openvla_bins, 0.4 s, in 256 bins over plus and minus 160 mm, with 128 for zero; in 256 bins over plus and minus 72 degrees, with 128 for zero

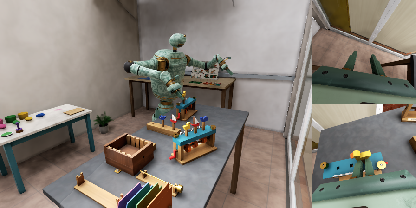R 192 -41 1262, 62 76 -17, -55 28 -78, 9. L 754 -303 1771, 65 75 -9, -43 27 -86, 40. Base. Camera 503, -4 -95 -31

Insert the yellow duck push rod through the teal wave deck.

128 136 131 128 128 128 1 128 128 128 128 128 128 94 128 128 128
